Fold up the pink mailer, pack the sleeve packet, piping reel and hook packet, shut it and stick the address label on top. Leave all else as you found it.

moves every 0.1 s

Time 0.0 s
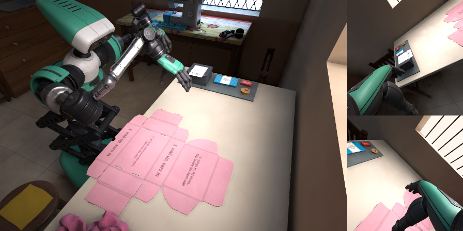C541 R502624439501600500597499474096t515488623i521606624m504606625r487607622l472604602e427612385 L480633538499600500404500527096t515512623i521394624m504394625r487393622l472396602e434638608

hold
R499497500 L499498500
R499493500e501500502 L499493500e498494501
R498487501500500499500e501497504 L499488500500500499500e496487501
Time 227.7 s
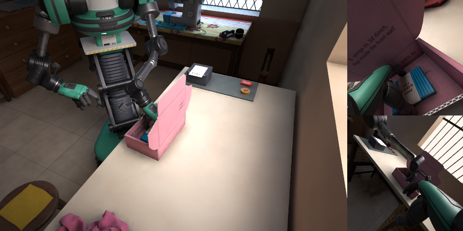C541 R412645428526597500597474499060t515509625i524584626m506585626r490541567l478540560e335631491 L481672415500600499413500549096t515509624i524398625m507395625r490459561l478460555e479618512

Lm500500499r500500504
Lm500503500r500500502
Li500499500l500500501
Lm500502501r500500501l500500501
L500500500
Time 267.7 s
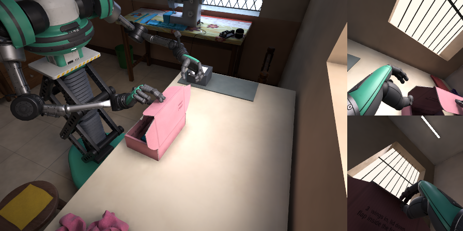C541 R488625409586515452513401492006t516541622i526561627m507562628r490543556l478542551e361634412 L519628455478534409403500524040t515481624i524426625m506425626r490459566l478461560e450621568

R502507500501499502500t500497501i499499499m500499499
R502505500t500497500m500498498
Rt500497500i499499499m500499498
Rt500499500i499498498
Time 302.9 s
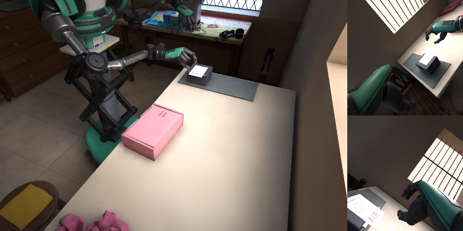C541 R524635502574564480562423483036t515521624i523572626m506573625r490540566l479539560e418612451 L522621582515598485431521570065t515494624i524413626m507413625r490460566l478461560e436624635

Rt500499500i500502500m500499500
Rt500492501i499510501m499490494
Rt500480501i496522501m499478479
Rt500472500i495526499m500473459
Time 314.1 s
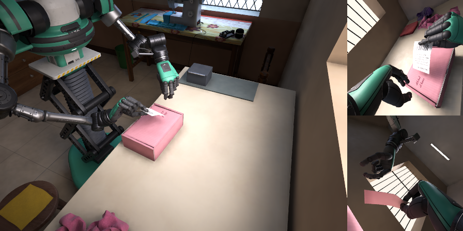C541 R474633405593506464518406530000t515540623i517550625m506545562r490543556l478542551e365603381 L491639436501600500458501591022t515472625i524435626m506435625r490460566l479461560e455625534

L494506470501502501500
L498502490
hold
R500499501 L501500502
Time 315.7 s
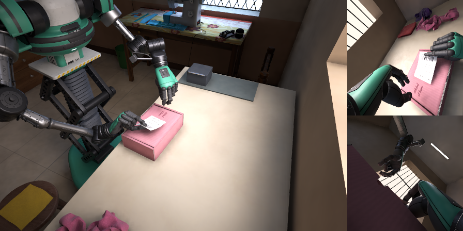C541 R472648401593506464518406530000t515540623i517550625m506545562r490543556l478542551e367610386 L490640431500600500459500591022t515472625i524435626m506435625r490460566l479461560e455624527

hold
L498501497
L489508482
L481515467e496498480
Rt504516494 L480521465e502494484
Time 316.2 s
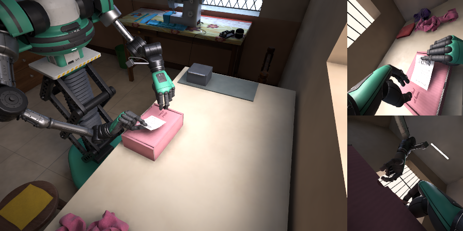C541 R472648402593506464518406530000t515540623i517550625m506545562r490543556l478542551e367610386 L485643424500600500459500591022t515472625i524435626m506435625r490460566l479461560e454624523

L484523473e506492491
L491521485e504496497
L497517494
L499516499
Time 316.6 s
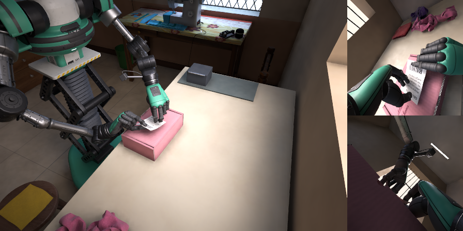C541 R472648401593506464518406529000t515540623i517550625m506545562r490543556l478542551e367610386 L481652416500600500459500591022t515472625i524435626m506435625r490460566l479461560e455622520

L499514500
L499509500
hold
Li500498500
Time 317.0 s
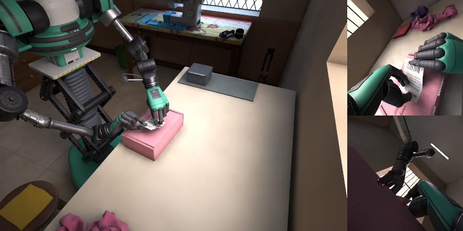C541 R472648402593506464518406530000t515540623i517550625m506545562r490543556l478542551e367610386 L481655416500600499459501591022t515472624i524436625m506435625r490460566l479461560e454623520

hold
Rt503512495i503485493
Rt501504499i501495498
Rt500499500i500501500
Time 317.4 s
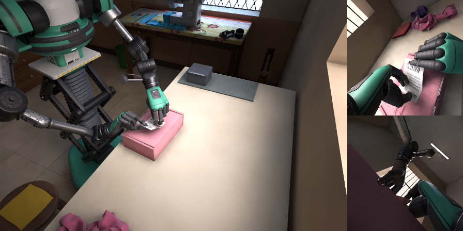C541 R472648402593506464518406530000t515540623i517550625m506545562r490543556l478542551e367610386 L481655416500600500459500591022t515472624i523435625m506435625r490460566l479461560e454623520

Rt500499500i500501500
Rt500498500i500502500 Li501498501
Rt500498500i499502500
Rt500494500i499508500m500500502r500499501l500499501 Li501497501m501499501
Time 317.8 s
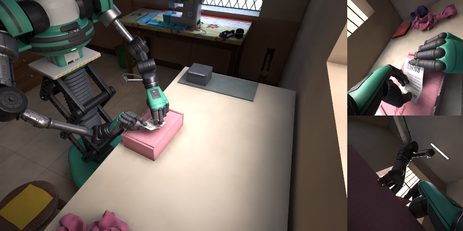C541 R472648402593506464518406530000t515537624i517552625m506545562r490543556l478542551e367610386 L481655416500600500459500591022t515472624i524436625m506435625r490460566l479461560e454623520

Rt500491500i499509500r500499502
Rt500491501i499508501m500499505r500498506l500498505
Rt500493501m500498508r500499504l501499504
Rt500495501m500499505r500499507l501498504 Lm500499500
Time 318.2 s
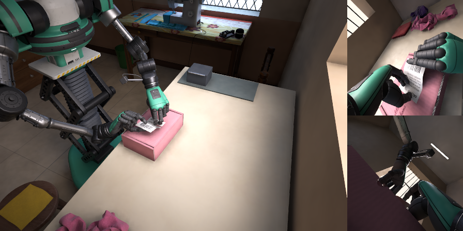C541 R471648402593506464518406530009t515528624i516561626m507544568r490541561l478540555e367610386 L481655416500600499459501591022t515472624i524436625m507435625r490460566l479461560e454623520

Ri500501500m500501504r500499505l501499503
R500500497t500496500i499502499m500500502r500499503 Li501496501
R496500489t500497500m500500502r500500502l500500502
R491500481t500496500i500503500m500500502
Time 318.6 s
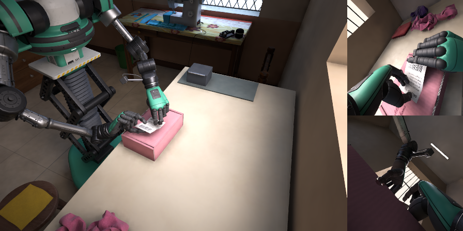C541 R471648400593506464518406530014t516525624i515563625m507544572r490540565l479538558e366609385 L481655416500600499459501591022t515472624i524435625m507435625r490460566l479461560e454623520

R486499477
R483496476t500496500i500504500m500500501l500501501e487489490 Lm499500501
R476491471500501500500t499496500e481484487
R471486469t499494500i500505500e473480485 Li500497500
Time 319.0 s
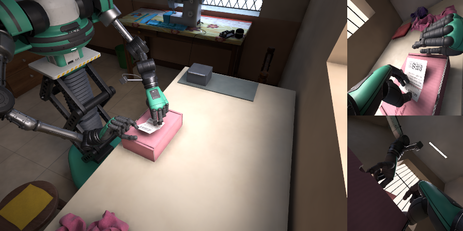C541 R463646390593507463518406529019t516521624i515567625m507544574r490540566l478539559e359604381 L480655416500600499459501591022t515472624i524434626m506435625r490460566l479461560e454623520

R469481470t499500500e469478485 L501500502
R468479471t500501500i500504500e468477487 L500494500i500497500m500499500
R468478472t500502500 L495490490i499500500
R468478472t500499500i499504500 L489491480i499502500
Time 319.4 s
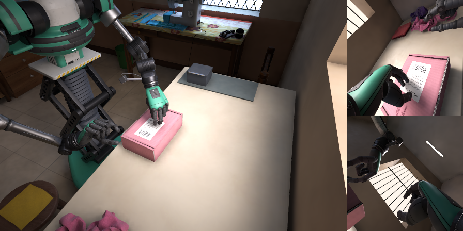C541 R449637377593507463518406529022t515521624i515571625m507544574r490540566l478539560e345594375 L480653414500600500459500591023t515472625i524432625m506434625r490460566l479461560e454623518

R467479472 L487499480i500503500
R469480474i500502500 L491506486i500502500
R481487484 L496511493
L499513499
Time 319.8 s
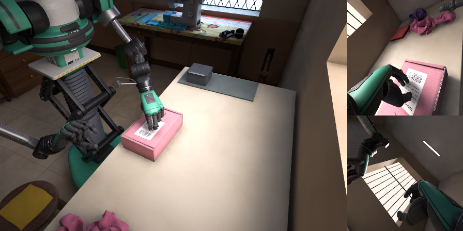C541 R437629367593506463518406529025t515519624i515574625m507544574r490540566l478539560e333586375 L476655408500600500459500591022t515472625i524434625m506434625r490460566l479461560e452622513

R501500500 L501509501
L501506502
L501500501m501500501
L499494499
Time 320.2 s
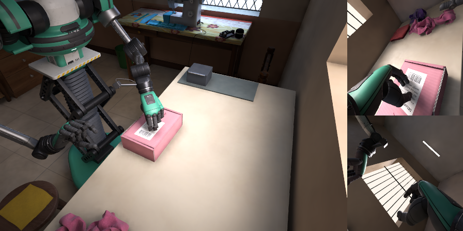C541 R437629367593506463518406530025t515519624i515574625m507544574r490540566l478539560e333586375 L476655408500600499459500591022t515471624i524435625m506435625r490460566l479461560e452622513

L494490489
L488491480
L488499480
L491506486m500500499
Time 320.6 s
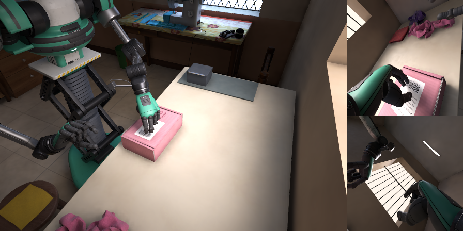C541 R437629367593506463518406530025t515519624i515574625m507544574r490540566l478539560e333586375 L472652402500600500459500591022t515472625i524435625m507435626r490460566l479461560e451620507

L496511493
L499513498
hold
L499508502
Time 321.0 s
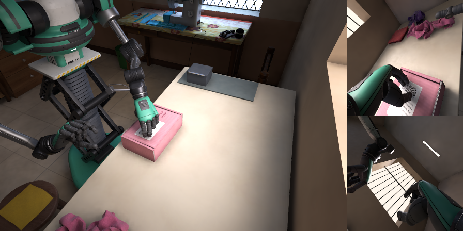C541 R437629368593506463518406530025t515519624i515574625m507544574r490540566l478539560e333586375 L471655399500600499459501591021t515471624i523436625m507435625r490460566l479461560e449620505

Lm499499501
hold
Li501498501
Lm500499501
Lt501501500
hold
R501500499 Li501497501
R501500498
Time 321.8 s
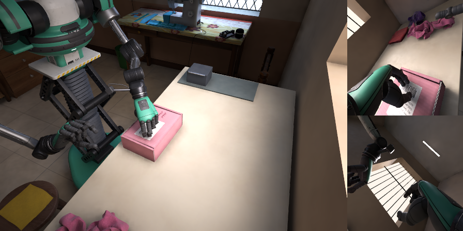C541 R437629367593506463518406530025t515519624i515574625m507544574r490540566l478539560e333586375 L471655399501600499459501591021t515472624i524436625m506435625r490460566l479461560e449620505

Li501496501m501498501
hold
hold
L500494502t501507500i501489501m500491501
L501481506t501505500i501491501m500493501
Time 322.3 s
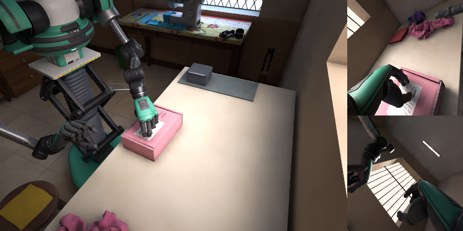C541 R437629367593506463518406530025t515519624i515574625m507544574r490540566l478539560e333586375 L471654400500600500459500591026t515473624i524432626m507432626r490460566l479461560e450620505

L506473518t500508500i500491500m500491500
L510474534t499502500i499500499m500499499e517499528
L512478544t499506500i499497499m500496499e523497539
L513481547t500502500i499500500m500499500e520497542
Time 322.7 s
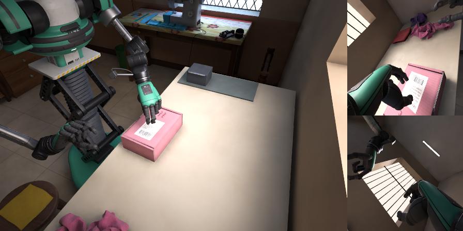C541 R437629367593506463518406530025t515519624i515574625m507544574r490540566l478539560e333586375 L475643412500600499459501591039t515480624i524426625m507426625r490460566l479461560e456619516

L513483548t500507500i500494500m500493500
L513483548t500503500i500498500m500498500
L514482548t500507500i500493500m500493500
L513483544t500506500i500494500m500494500
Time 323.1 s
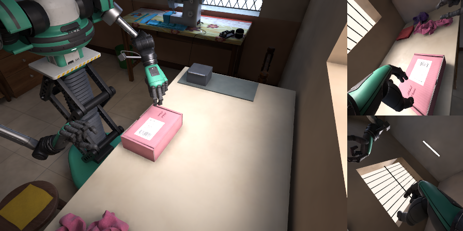C541 R437629367593506463518406530025t515519624i515574625m507544574r490540566l478539560e333586375 L481636432500600499459501591050t515486624i524421625m507421625r490460566l479461560e461619533

L508490528
L503496511
hold
hold
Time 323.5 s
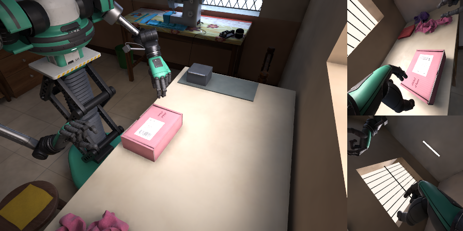C541 R437629367593506463518406530025t515519624i515574625m507544574r490540566l478539560e333586375 L483634439500600500459500591059t515490624i524416625m507416625r490460566l479461560e462619539

hold
hold
hold
hold
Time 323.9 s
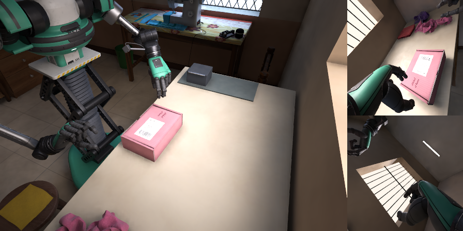C541 R437629367593506463518406530025t515519624i515574625m507544574r490540566l478539560e333586375 L483634439500600500459500591059t515490624i524416625m507415625r490460566l479461560e462619539

hold
hold
hold
hold
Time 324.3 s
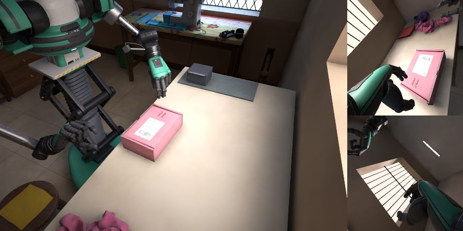C541 R437629367593506463518406530025t515519624i515574625m507544574r490540566l478539560e333586375 L483634439500600500459500591059t515490624i524416625m507415625r490460566l479461560e462619539

hold
hold
hold
hold
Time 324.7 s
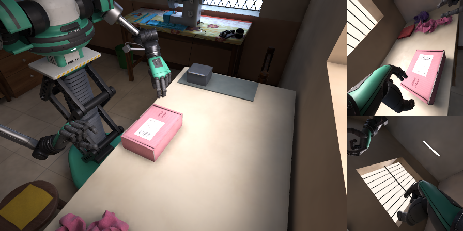C541 R437629367593506463518406530025t515519624i515574625m507544574r490540566l478539560e333586375 L483634439500600500459500591059t515490624i524416625m507415625r490460566l479461560e462619539

done
